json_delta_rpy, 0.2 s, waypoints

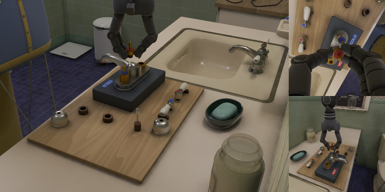R 585 60 164, -4 0 -100, -93 -37 4, 15, tips 0 -19 176, 15 19 178, -15 19 178. Camera 1051 -682 543, -42 74 -52, 86 51 3

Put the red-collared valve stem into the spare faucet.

{"arm": {"position": {"x": -9.9, "y": 76.0, "z": -20.0}, "rotation": {"roll": -0.3, "pitch": -1.3, "yaw": 2.3}, "grip": 0.01, "thumb": {"thumb_x": 0.0, "thumb_y": 12.9, "thumb_z": -5.0}, "index": {"index_x": 0.0, "index_y": -10.5, "index_z": -3.8}, "middle": {"middle_x": 0.0, "middle_y": -10.6, "middle_z": -3.8}}}
